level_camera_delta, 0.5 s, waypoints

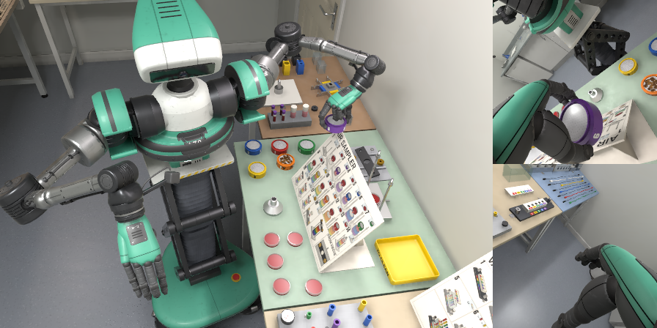R -188 780 433, 0 100 0, 40 0 -92, 96, tips 15 -12 123, 21 106 124, 4 106 125, -13 107 122, -28 104 102. L 315 868 1032, 4 99 -17, 96 0 27, 68, tips 15 -5 124, 24 -88 125, 6 -88 125, -10 -42 56, -22 -42 51. Base. Camera 1188, 1 72 69, 100 -2 0

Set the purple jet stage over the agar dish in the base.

R499500499500500500500 L500499499500500500485t501485500i499507500m500506499r500500500l501501500 B522508368
